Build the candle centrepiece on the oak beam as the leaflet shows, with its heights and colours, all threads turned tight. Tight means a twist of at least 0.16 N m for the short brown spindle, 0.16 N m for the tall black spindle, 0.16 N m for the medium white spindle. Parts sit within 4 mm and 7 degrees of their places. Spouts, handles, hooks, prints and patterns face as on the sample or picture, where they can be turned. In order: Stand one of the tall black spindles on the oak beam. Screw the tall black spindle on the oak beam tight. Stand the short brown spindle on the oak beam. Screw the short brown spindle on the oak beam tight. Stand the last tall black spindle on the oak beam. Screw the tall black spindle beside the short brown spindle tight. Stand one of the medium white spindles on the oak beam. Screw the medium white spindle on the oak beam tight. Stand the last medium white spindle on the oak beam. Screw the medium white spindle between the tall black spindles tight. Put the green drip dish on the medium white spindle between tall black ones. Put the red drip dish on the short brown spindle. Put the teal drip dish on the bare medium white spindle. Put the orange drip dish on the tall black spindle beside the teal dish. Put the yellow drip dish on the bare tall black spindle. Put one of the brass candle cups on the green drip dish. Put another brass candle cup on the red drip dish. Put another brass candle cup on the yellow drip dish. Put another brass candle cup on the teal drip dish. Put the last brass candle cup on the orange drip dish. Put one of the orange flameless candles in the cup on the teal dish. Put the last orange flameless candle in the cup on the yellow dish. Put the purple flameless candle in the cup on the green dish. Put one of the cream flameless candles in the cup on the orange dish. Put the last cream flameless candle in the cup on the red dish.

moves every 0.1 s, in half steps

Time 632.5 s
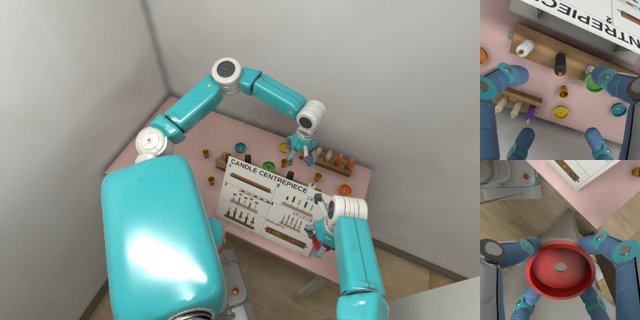C557 R562698316500600500590500456052t500468623i532500623m500533623r468500623e547625248 L554708397500600500427500431077t500545623i545500623m500455623r455500623e491651432

R500498502i477503491m499476491r523503491 B501509571
Ri477503491m499476491r523503491 B501511574
Ri477503491m499476491r523503491 L498498500 B501514576
Ri477503491m499476491r523503491 B501517574
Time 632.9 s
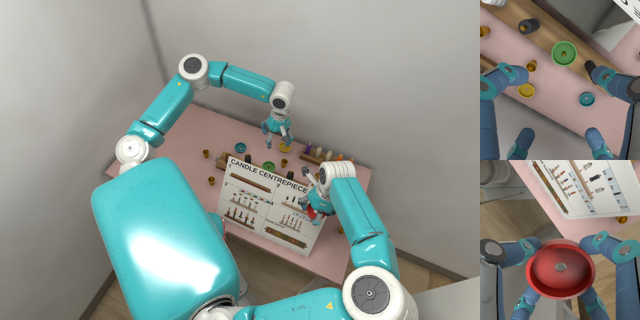C557 R561698337500600500597500476052t500468623i532500623m500533623r468500623e561625270 L536708414500600501443500418077t500545623i545500623m500455623r455500623e464651436

R500498502i477503491m499476491r523503491 B500520573
Ri477503491m499476491r523503491 L500496500 B500523576
Ri477503491m499476491r523503491 B499526577
Ri477503491m499476491r523503491 B499529575
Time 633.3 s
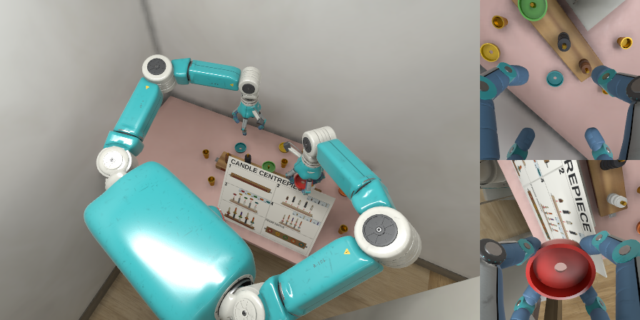C557 R553698365500600500600500504052t500468623i532500623m500533623r468500623e571625297 L508708432500600500468500405077t500545623i545500623m500455623r455500623e436650434

Ri477503491m499476491r523503491 B499532574
Ri477503491m499476491r523503491 B499535573
Ri477503491m499476491r523503491 B498539566
Ri477503491m499476491r523503491 B498542560
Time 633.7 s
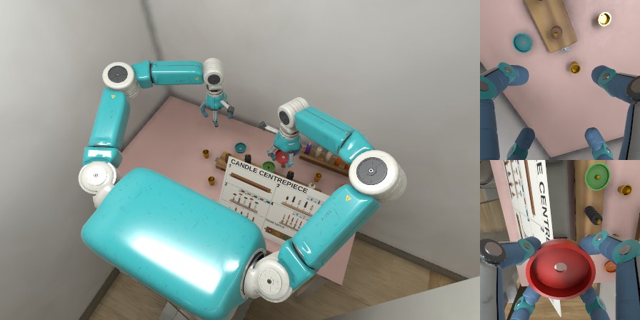C557 R538698390500600500595500530052t500468623i532500623m500533623r468500623e574625329 L477708442500600500494500400077t500545623i545500623m500455623r455500623e407650424

Ri477503491m499476491r523503491 B498545558
Ri477503491m499476491r523503491 B498548555
Ri477503491m499476491r523503491 B498551555
Ri477503491m499476491r523503491 B499553561
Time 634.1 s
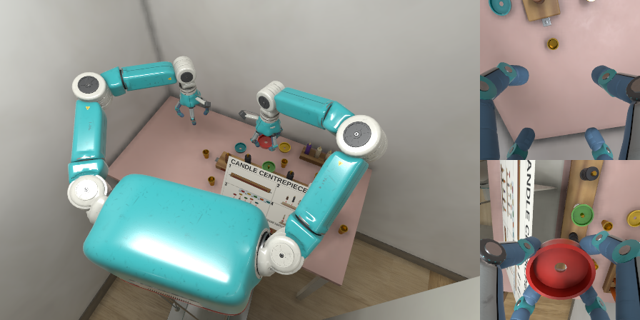C557 R526698403500600499589500546052t500468623i532500623m500533623r468500623e572625351 L457708444500600500512500401077t500545623i545500623m500455623r455500623e389650413

Ri477503491m499476491r523503491 B501555567
R496496498i477503491m499476491r523503491 L497498500 B503557569
Ri477503491m499476491r523503491 B506559558
Ri477503491m499476491r523503491 B508561537
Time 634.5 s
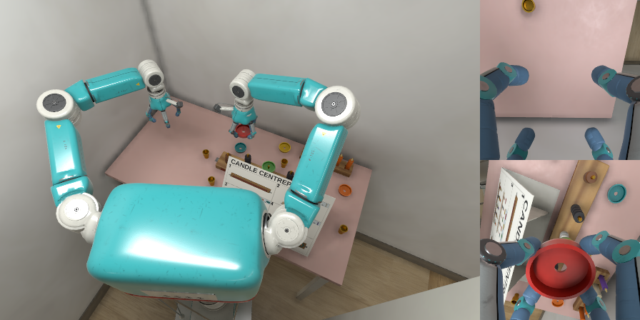C557 R503698416500600500575500567052t500468623i532500623m500533623r468500623e562625376 L426708439500600500536500407077t500545623i545500623m500455623r455500623e370651394

Ri477503491m499476491r523503491 L506496499500500500500 B508563528
R505498497i477503491m499476491r523503491 B507565521
Ri477503491m499476491r523503491 B506567516
Ri477503491m499476491r523503491 B505568510
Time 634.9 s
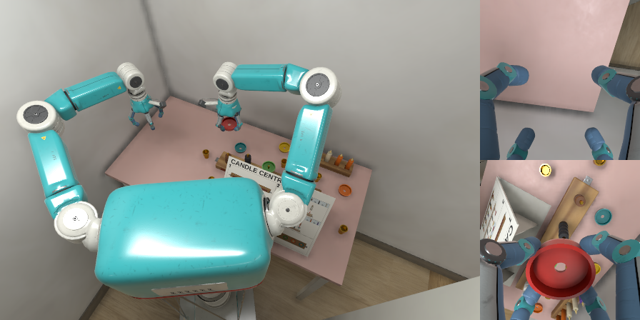C557 R491698423500600500565500576052t500468623i532500623m500533623r468500623e554625391 L412708436500600500548500412077t500545623i545500623m500455623r455500623e362651384

Ri477503491m499476491r523503491 B505569504
Ri477503491m499476491r523503491 L506496498 B504570501
R501496496i477503491m499476491r523503491 B504571495
Ri477503491m499476491r523503491 B503572492
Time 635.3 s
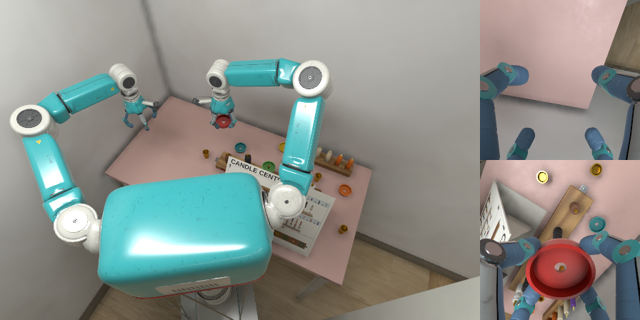C557 R487698426500600500562500579052t500468623i532500623m500533623r468500623e551625396 L407708435500600500552500414077t500545623i545500623m500455623r455500623e360651381

Ri477503491m499476491r523503491
Ri477503491m498476491r523503491
Rt500516494i477503491m498476491r523503491
Rt500516495i477504492m498476491r523503491
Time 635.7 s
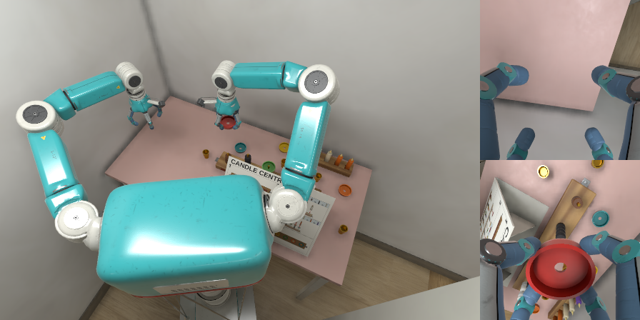C557 R491698425500600500564500577052t500468623i532500623m500533623r468500623e554625393 L411708436500600500549500413077t500545623i545500623m500455623r455500623e361651384

Ri477504492m498476491r523503491 L495498498
Ri477504491m498476491r523503491
Ri477504492m498476491r523503492
Ri477504492m498476491r523503492 L508496498
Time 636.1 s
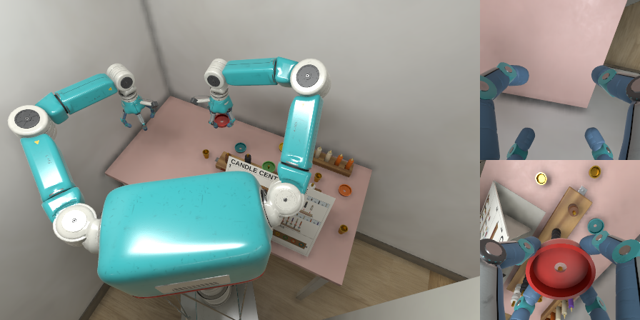C557 R486698427500600499561500579052t500468623i532500623m500533623r468500623e552625395 L406708435500600500552500415077t500545623i545500623m500455623r455500623e360651382

Ri477504492m498476491r523504492
Ri477504492m498476491r523504492
R493502503i477504492m498476491r523504492 L493500499 B501500499
R497514510i477504492m498476491r523504492 L501502504499502498500
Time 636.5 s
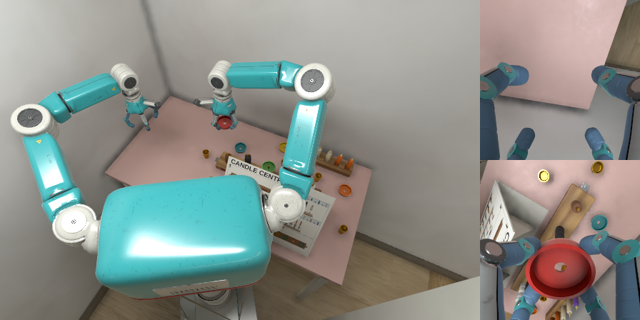C557 R489698424500600500563500578052t500468623i532500623m500533623r468500623e553625393 L409707435500600500550501413077t500545623i545500623m500455623r455500623e361650384

R514534514500502500500i477504492m498476491r523504492 L521500509498504501500
R513556510i477504492m498476491r523504492 L522492496
R491576516i477504492m498476491r523504491 L500494494
R483588522i477504492m498476491r523504491e470540533 L488500498500498500500
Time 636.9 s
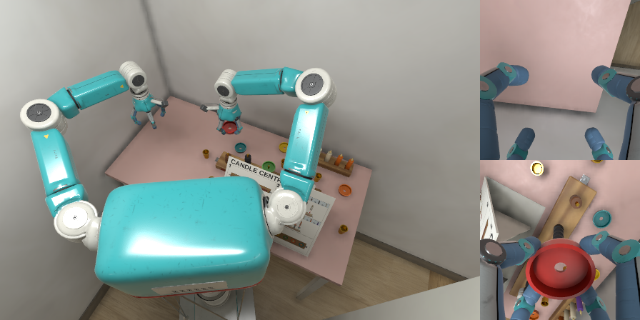C557 R492710427500600500567500575052t500468623i532500623m500533623r468500623e553631396 L415708437500600500545500411078t500545623i545500623m500455623r455500623e364651387

R486590523500498500500i477504492m498476491r523504491 L493500499
R491588521i477504492m498476491r523504492 L498496494
R490586519503498501500i477504492m498476491r523504492 L497494493502498499500
R489586520i477504492m498476491r523504491
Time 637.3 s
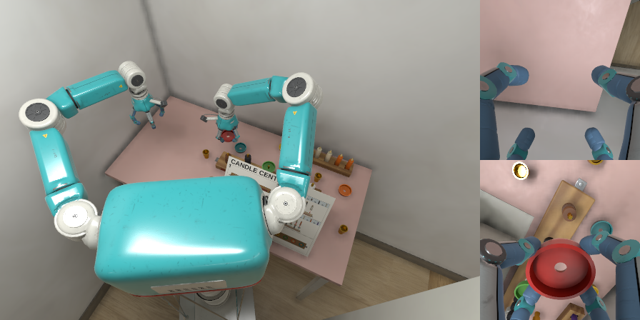C557 R490730433500600500566500575052t500468623i532500623m500533623r468500623e547642403 L414708438500600500546500411078t500545623i545500623m500455623r455500623e363651387

R490580519i477504492m498476491r523504491e472548522 L497500499
R493566516i477504492m498476491r523504491
R497542510i477504492m498476491r523504491
R499516503i478504492m498476491r523504491
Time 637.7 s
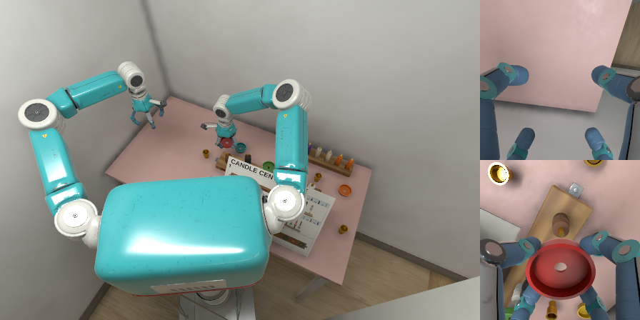C557 R488745436500600500566500576052t500468623i532500623m500533623r468500623e542651407 L414708438500600500546500411077t500545623i545500623m500455623r455500623e362651387

Ri478504492m498476491r523504491
Ri477504492m498476491r523504491
Ri477504492m498476491r523504491
R499510498i478504492m498476491r523504491
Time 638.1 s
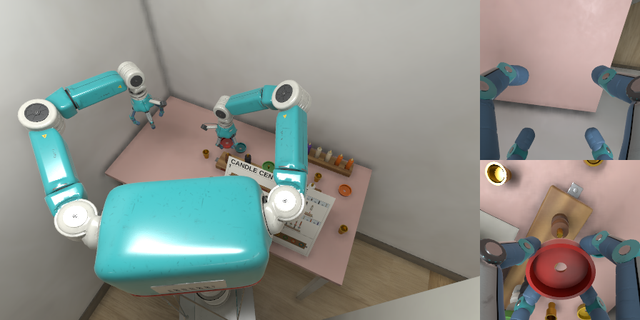C557 R488746436500600500566500576052t500468623i532500623m500533623r468500623e542652407 L414708438500600500546500411077t500545623i545500623m500455623r455500623e362651387

R501540497i478504492m498476491r523504491
R504566498i478504492m498476491r523504491
R502574499i477504492m498476491r523504491
R499560498i477504492m498476491r523504491e484540509
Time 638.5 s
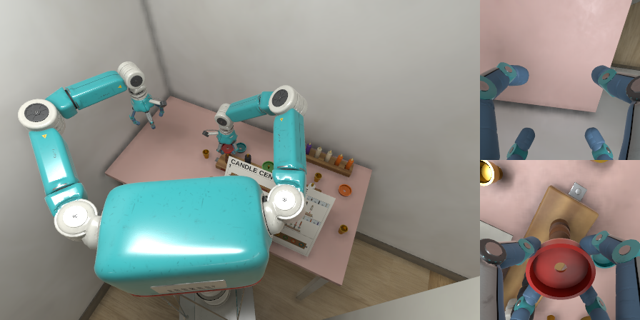C557 R489758437500600500566500576052t500468623i532500623m500533623r468500623e540660409 L414708438500600500546500411077t500545623i545500623m500455623r455500623e362651386

R501536497i478504492m498476491r523504491e487524505
R501520497i478504492m498476491r523504491
R499514498i478504492m498476491r523504491
R499514498i478504492m498476491r523504491
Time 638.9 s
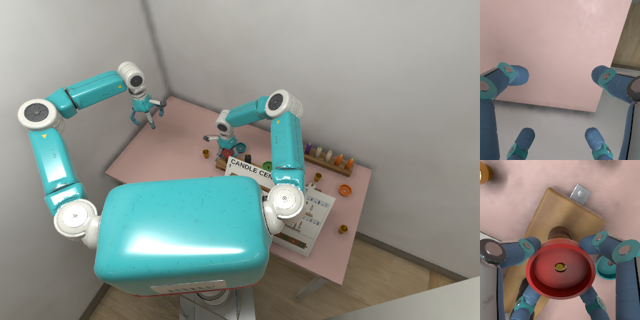C557 R489765436500600500565500576052t500468623i532500623m500533623r468500623e538664410 L414708438500600500546500411077t500545623i545500623m500455623r455500623e362651387

R499514498i478504492m498476491r523504491
R500514500i478504492m498476491r523504491
R500512500i478504492m498476491r523504491
R500510500i478504492m498475491r523504491
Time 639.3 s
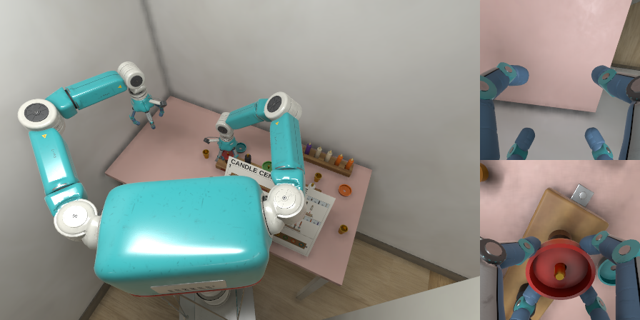C557 R489769436500600500565500576052t500468623i532500623m500533623r467500623e537667410 L414708438500600500546500411077t500545623i545500623m500455623r455500623e362651387

Ri478504492m498475491r523504491
Ri478504492m498476491r523504492
Ri478504492m498476491r523504491
Ri478504492m498476491r523504492
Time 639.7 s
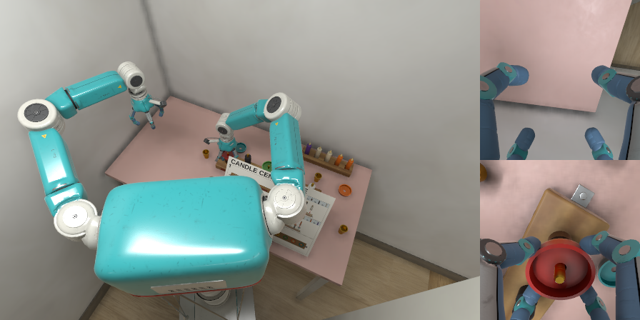C557 R489769436500600500565500576052t500468623i532500623m500533623r467500623e537667410 L414708438500600500546500411077t500545623i545500623m500455623r455500623e362651386

R500498500i478504492m498475491r523504492
Ri478504492m498475491r523504492
Ri478504492m498476491r523504491
Ri478504492m498476491r523504491
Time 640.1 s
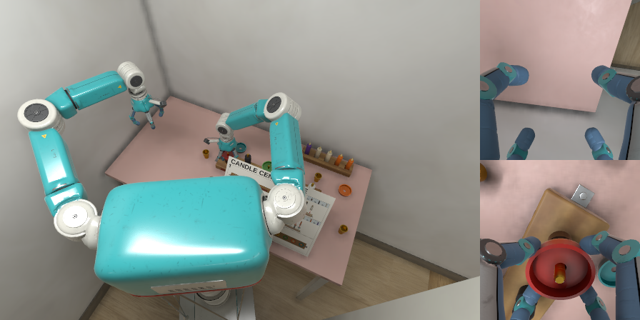C557 R489769436500600500565500576052t500468623i532500623m500533623r467500623e537667410 L414708438500600500547500411077t500545623i545500623m500455623r455500623e362651386

Rt500510497i485503496m499484495r516503495
Rt500502499i496501499m500496499r504501499
Rt500499500i501500500m500501500r499500500
Rt500498500i502500500m500502500r498500500
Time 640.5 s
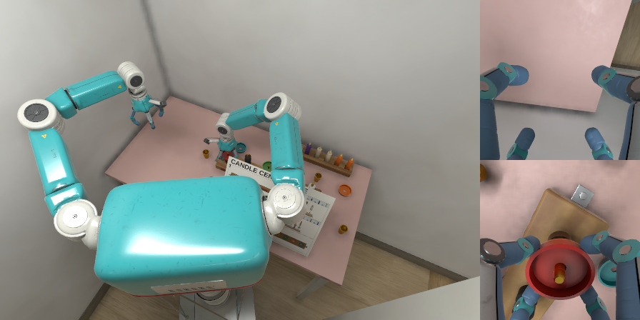C557 R489769436500600500565500576054t500467623i533500623m500534623r466500623e537667410 L414708438500600500547500411077t500545623i545500623m500455623r455500623e362651386

Rt500497500i503500500m500503500r497500500
Rt500494500i505500500m500505500r495500500
Rt500486500i513500500m500513500r486500500
Rt500485500i515500500m500514500r485500500
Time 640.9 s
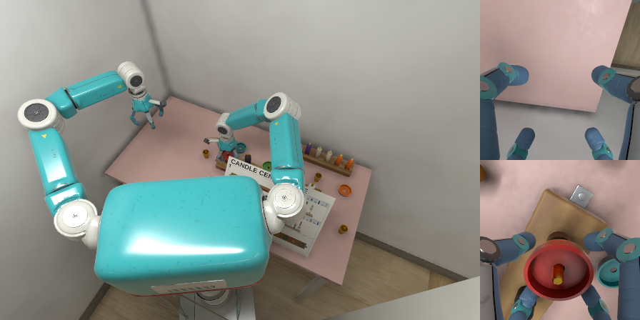C557 R489769437500600500565500576067t500460623i539500623m500540623r460500623e537667410 L413708438500600500547500411077t500545623i545500623m500455623r455500623e362651386

Rr489500500
Rt500495500r495500500
hold
hold
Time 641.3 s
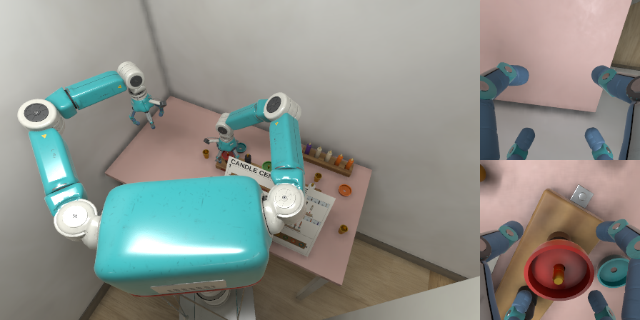C557 R489769436500600500565500576088t500449623i550500623m500550623r450500623e537667410 L413708438500600500547500411077t500545623i545500623m500455623r455500623e362651386

hold
hold
R500490500
R503468501500504500500
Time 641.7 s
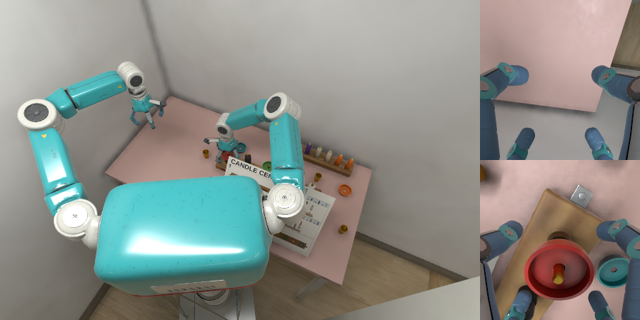C557 R489769436500600500565500576088t500449623i551500623m500550623r449500623e537667410 L413708438500600500547500411077t500545623i545500623m500455623r455500623e362651386

R508450510500512500500
R522452534500524500500
R537466558500532500500
R545484573500534500500
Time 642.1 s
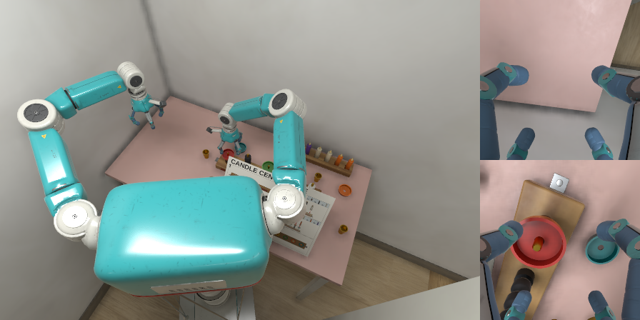C557 R493760444500600500576500564088t500449623i551500623m500551623r449500623e541663410 L413708438500600500547500411077t500545623i545500623m500455623r455500623e362651386

R545502574500536500500
R541526563500536500500
R530546548500532500500e481552506
R518554529500528500500
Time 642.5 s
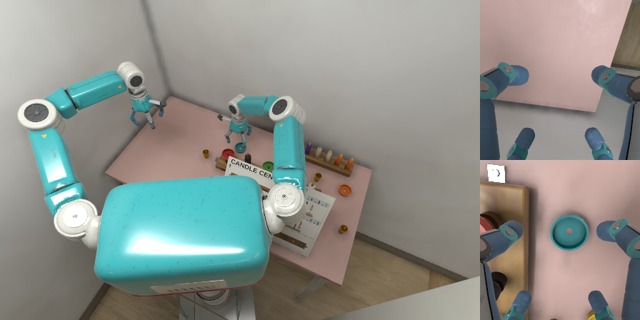C557 R502766458500600500591500542088t500449623i551500623m500551623r449500623e541673410 L414708438500600500547500411077t500545623i545500623m500455623r455500623e362651386

R507544512502520499500
R503522501502512499500
R501504497
R499498498
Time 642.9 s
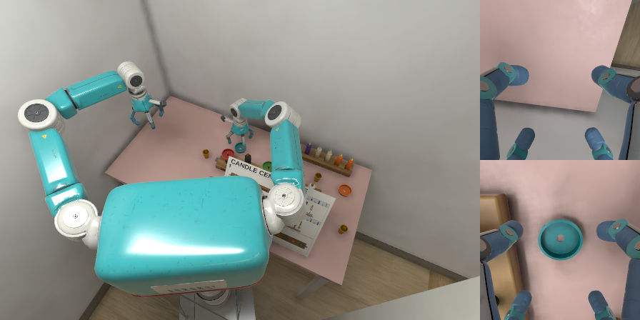C557 R503772460500600500595500533088t500449623i551500623m500551623r449500623e539678410 L413708438500600500547500411077t500545623i545500623m500455623r455500623e362651386

hold
hold
R502520499t500506500i495500500m500494500r505500500
R504544498
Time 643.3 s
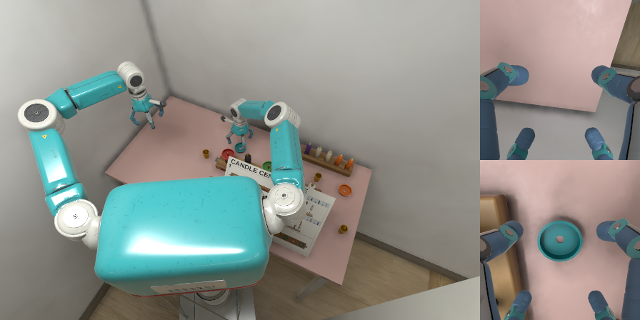C557 R503774460500600500594500533087t500450623i550500623m500550623r450500623e538680410 L413708438500600500547500411077t500545623i545500623m500455623r455500623e362651386

R504558498i495500500r505500500
R502558499t500503500i495500500m500495500r505500500
R501546497t500504500i495500500m500495500r505500500
R501532497t500504500i495500500m500495500r505500500
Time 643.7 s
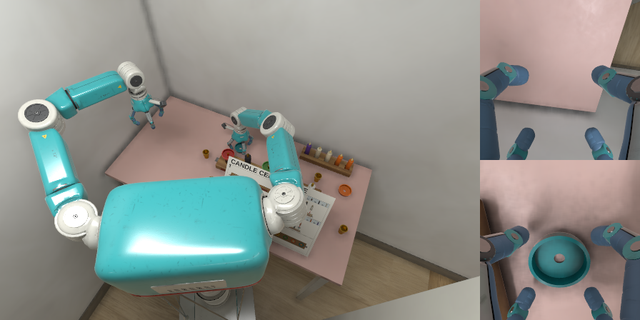C557 R503785460500600500594500533076t500455623i545500623m500544623r455500623e535691409 L413708438500600500547500411077t500545623i545500623m500455623r455500623e362651386

R502514499t500505500i495500500m500495500r505500500
Rt500505500i495500500m500495500r505500500
Rt500505500i495500500m500495500r505500500
R499496498t500505500i495500500m500495500r505500500
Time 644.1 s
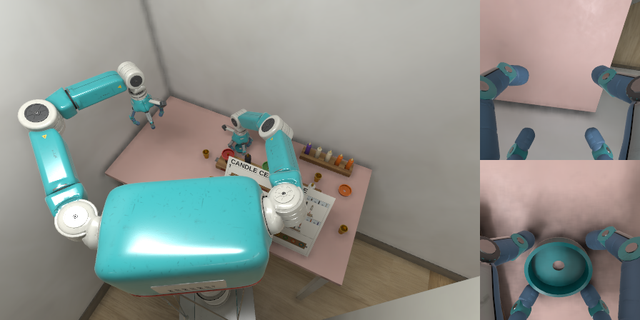C557 R504788460500600500594500533063t500462623i538500623m500538623r462500623e535693409 L413708438500600500547500411077t500545623i545500623m500455623r455500623e362651386

Rt500506500i495500500m500495500r505500500
Rt500506500i495500500m500495500r505500500
Rt500501500i495500500m500500501r501500500
Rt500502499i499500500m500498500r502500500
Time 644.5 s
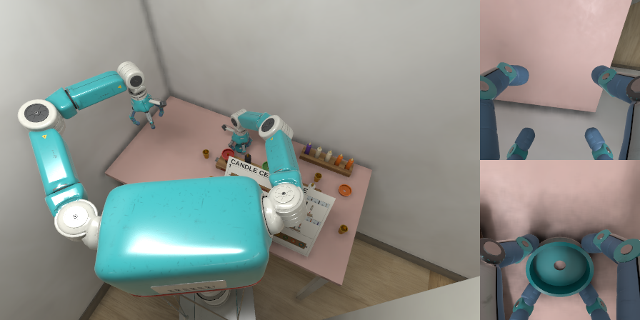C557 R503788460500600500594500533057t500466624i534500623m500535623r464500623e535693409 L413708438500600500547500411077t500545623i545500623m500455623r455500623e362651386

Rt500509497i490500497m500489497r511500497
Rt500515495i482500494m500479493r520500494
R501494497t500518494i476500491m500475491r525500491
R507470495
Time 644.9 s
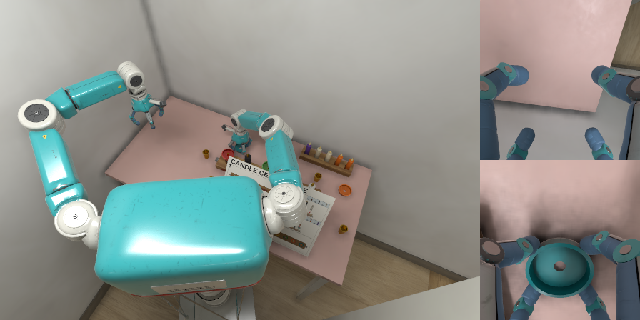C557 R503788460500600500594500533053t500467623i532500622m500534623r466500623e535693409 L413708438500600500547500411077t500545623i545500623m500455623r455500623e362651386

R516446491i478500492e530444509
R540432482e556420505
R563430468e574412500
R578438459
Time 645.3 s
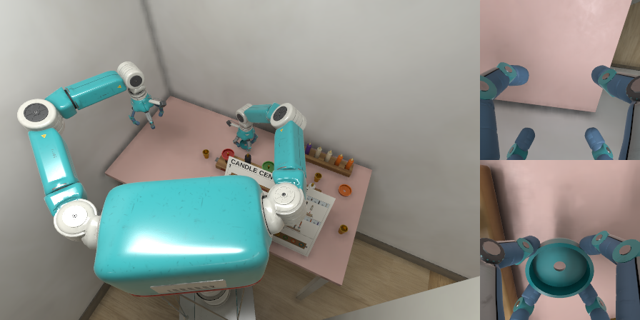C557 R512776456500600501594499533053t500467623i532500622m500533623r466500623e546677410 L413708438500600500547500412077t500545623i545500623m500455623r455500623e362651386

R584446457
R586454456
R589460453
R587462447
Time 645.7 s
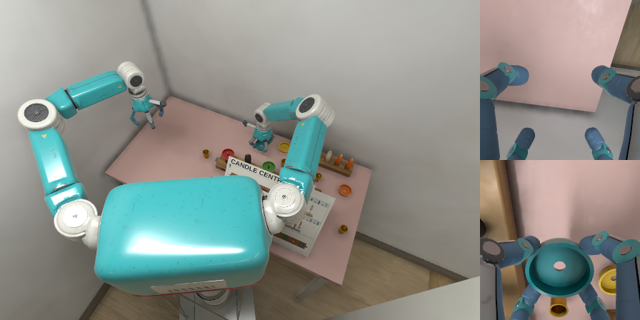C557 R530766447500600501594500533053t500467623i532500622m500533623r466500623e565664404 L413708438500600500547500411077t500545623i545500623m500455623r455500623e362651386

R584460442e585464450
R578460436
R574460433e583472434
R571460430e582480426
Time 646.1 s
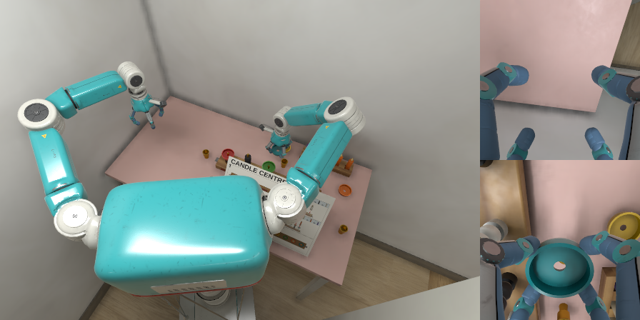C557 R548758434500600500594500533053t500467623i532500622m500533623r466500623e583656391 L413708438500600500547500411077t500545623i545500623m500455623r455500623e362651386

R569462426e575480420
R565462422500498500500e572484410
R563462421e568492401
R563462421
